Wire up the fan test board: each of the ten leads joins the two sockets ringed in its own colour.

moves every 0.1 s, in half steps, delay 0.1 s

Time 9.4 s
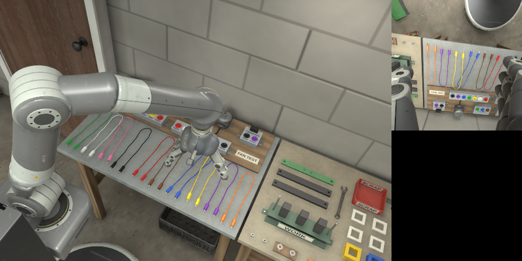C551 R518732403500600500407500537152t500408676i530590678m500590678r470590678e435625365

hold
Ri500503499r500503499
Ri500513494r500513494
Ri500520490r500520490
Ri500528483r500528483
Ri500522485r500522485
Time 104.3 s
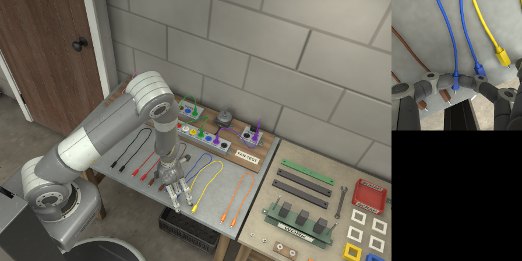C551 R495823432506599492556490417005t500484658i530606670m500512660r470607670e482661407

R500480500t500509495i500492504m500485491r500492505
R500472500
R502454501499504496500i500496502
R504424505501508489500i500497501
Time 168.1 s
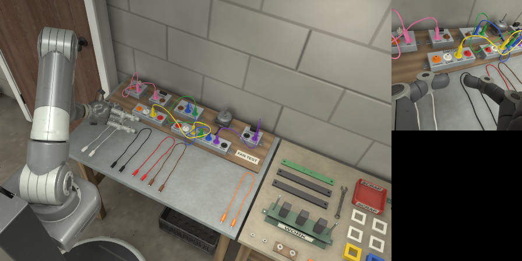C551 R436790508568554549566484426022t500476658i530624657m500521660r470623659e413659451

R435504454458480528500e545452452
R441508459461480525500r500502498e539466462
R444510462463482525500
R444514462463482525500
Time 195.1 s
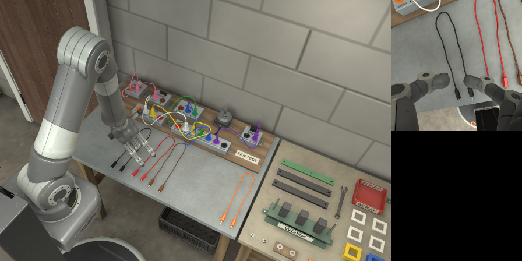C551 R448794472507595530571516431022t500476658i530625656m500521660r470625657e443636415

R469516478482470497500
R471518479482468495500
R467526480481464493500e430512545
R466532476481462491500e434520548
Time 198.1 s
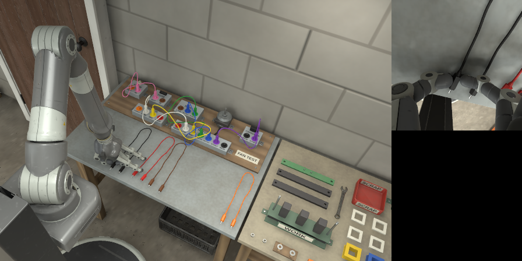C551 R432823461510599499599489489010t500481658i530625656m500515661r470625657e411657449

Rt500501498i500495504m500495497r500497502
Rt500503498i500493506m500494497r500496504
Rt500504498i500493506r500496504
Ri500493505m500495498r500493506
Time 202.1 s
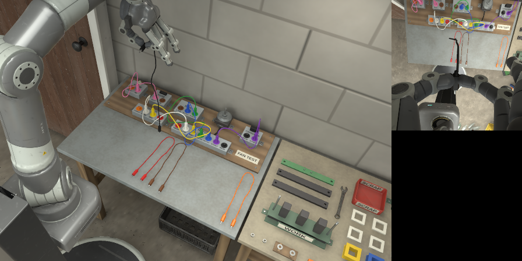C551 R474673471508599512591498459005t500484658i530595676m500512660r470599675e416621381

R573544426502506499500
R573550426502506499500
R573552426502504499500e512502468
R571554426502504499500
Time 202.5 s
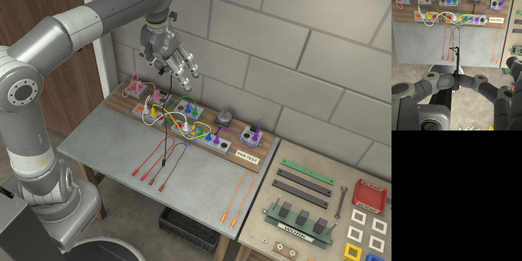C551 R490683455508599514589499455005t500484658i530595676m500512660r470599675e419620372

R571554428502504499500
R563550437502504499500
R550542449502504499500
R531526469
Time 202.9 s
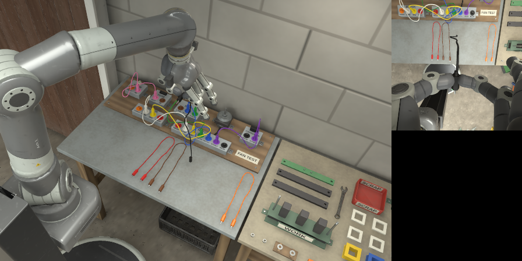C551 R505695439507599515588501453005t500484658i530595676m500512660r470599675e420621371

hold
hold
hold
R500498500499500498500t500508496m500485491r500499500
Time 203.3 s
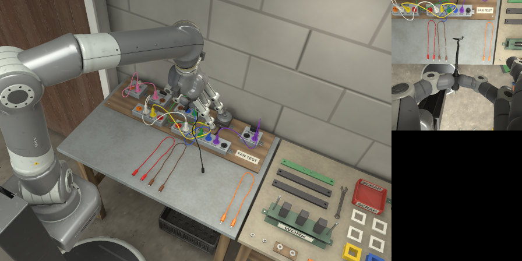C551 R509698435508598516588501452005t500484658i530595676m500512660r470599675e420621373

hold
hold
Rr500497501
hold
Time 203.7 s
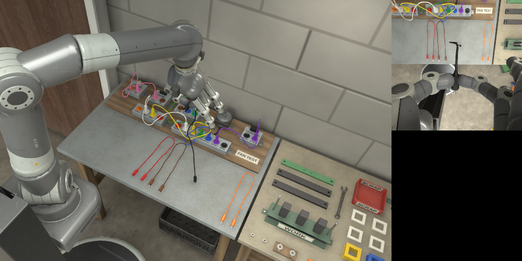C551 R509698435509598515588500452005t500484658i530595676m500512660r470598675e420621372

hold
hold
hold
hold
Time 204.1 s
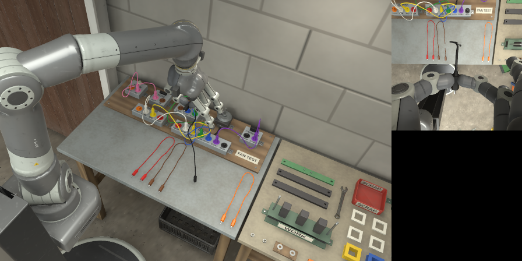C551 R509698435509598515588500452005t500483658i530595676m500511660r470595676e420621372

hold
hold
hold
hold
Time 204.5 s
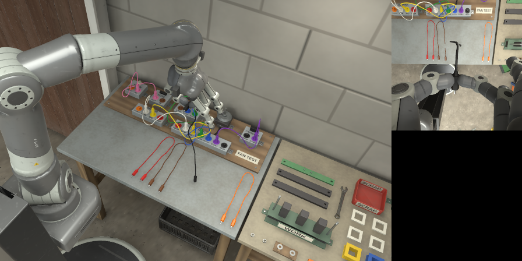C551 R509698435509598515588500452005t500483658i530595676m500511660r470595676e420621372

hold
hold
hold
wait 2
R512510513492502494500
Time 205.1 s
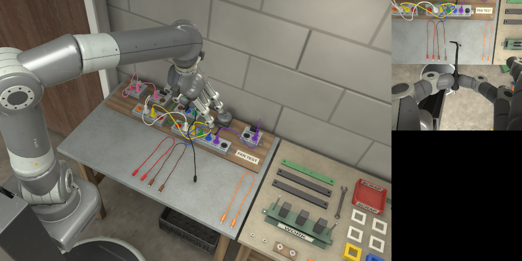C551 R509698435509598515588500452005t500483658i530595676m500511660r470595676e420621372

R527520528482504488500
R541532549480504481500
R555542561482504472500e484518621
R567550566486506466500e487526622
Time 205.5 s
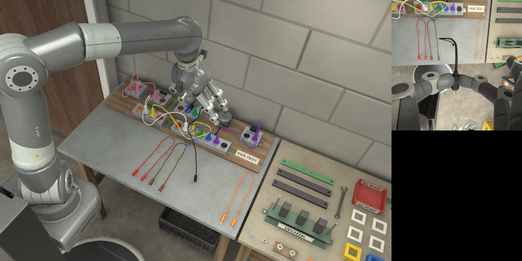C551 R514702441517598505586488451005t500483658i530595676m500511660r470595676e418622387

R574554573494506464500e492534610
R579558575504506463500
R579558575511504464500
R579556573517504464500
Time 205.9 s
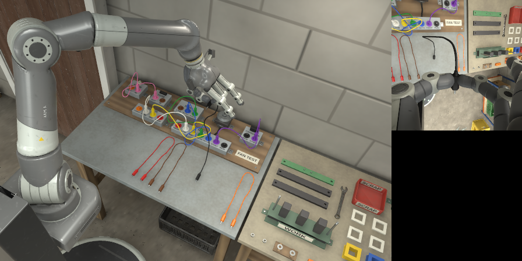C551 R531714456540592498578465449005t500483658i530595676m500511660r470595676e417629413

R577556574523504464500
R577556574528504467500
R576556570531502470500
R572562565534500472500
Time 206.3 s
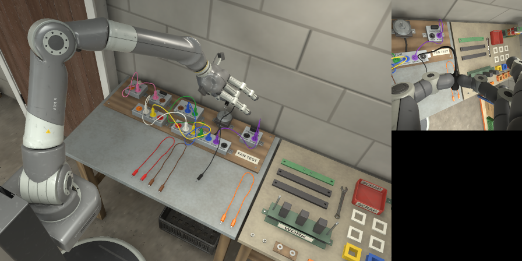C551 R549726472561579508566455440005t500483658i530595676m500511660r470595676e421639429

R567566562535500476500
R562570557536498480500
R561576554534496482500
R554580545535496484500e604538494
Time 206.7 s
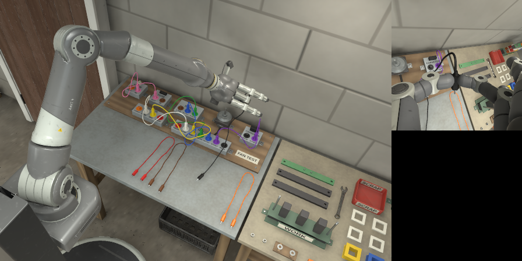C551 R564741487573564524558460430005t500483658i530595676m500511660r470595676e435648437

R547586543536494488500e606548491
R541596542535492492500
R539608537536492496500
R536614531537490498500
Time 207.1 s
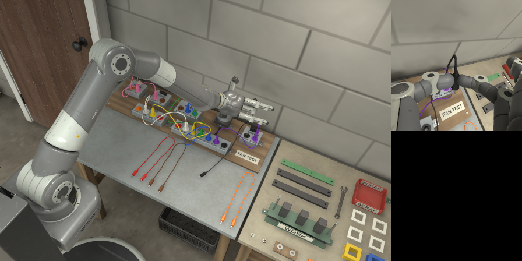C551 R575761496577550540558472423005t500483658i530595676m500511660r470595676e457660436

R530616525535490498500
R521612517534492503500e590608479
R514608513531496506500
R508588508520498505500
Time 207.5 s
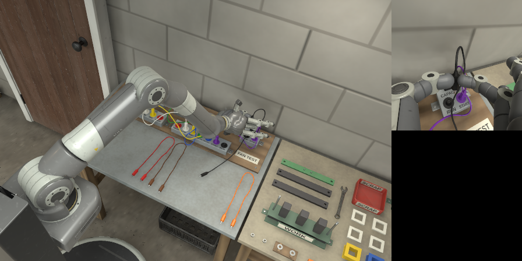C551 R582786502575538555562492422005t500483658i530595676m500511660r470595676e479682432

R505564505509498502500
R501532504
hold
hold
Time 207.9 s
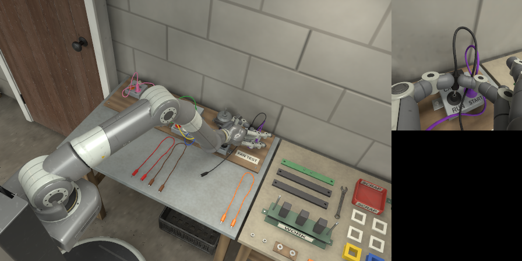C551 R584801503573534559562500422005t500483658i530595676m500511660r470595676e486696431

hold
R500500500
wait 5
R501504502
R502510501
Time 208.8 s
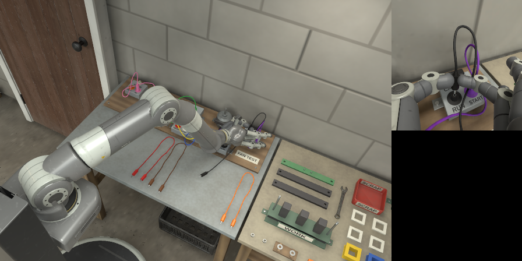C551 R583801503573534559563500422005t500483658i530595676m500511660r470595676e486696431

R501512502t500509495r500499500
R500508500
R500506500
hold
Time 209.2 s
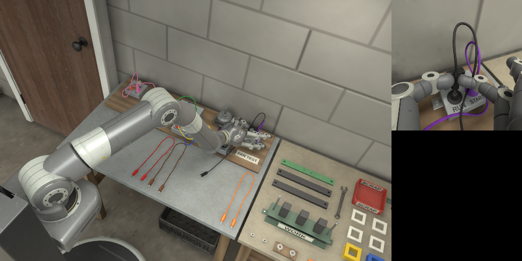C551 R584803504573534559563500422005t500484658i530595676m500511660r470594676e486698431

R497502497
R492502494
R490502493
R489502491
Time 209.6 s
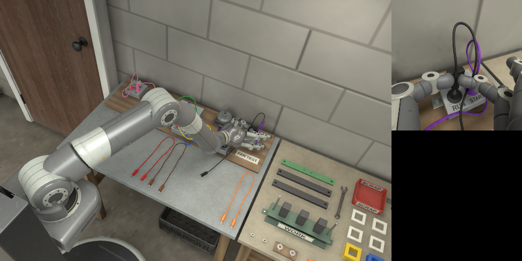C551 R583803503573534559563500422005t500483658i530595676m500512660r470594676e486698431

R489502491
R489502491
hold
hold
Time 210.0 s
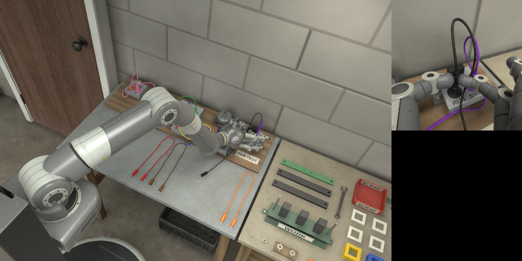C551 R581803502573534559562500422006t500483659i530595676m500512661r470594676e486697431

hold
hold
hold
hold
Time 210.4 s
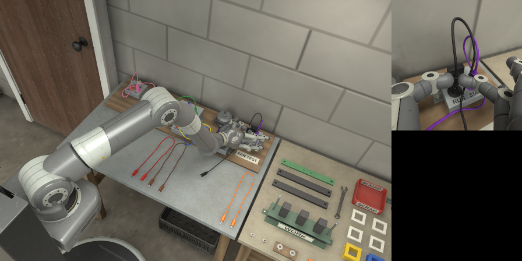C551 R581803502573534559562500422006t500483659i530595676m500512661r470594676e486697431

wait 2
R497502497t500513492i500501500m500481488r500502500
R495504497t500518488i500502499m500472480r500503499
R495506497t500521486i500501500m500469477r500501500
R495508495
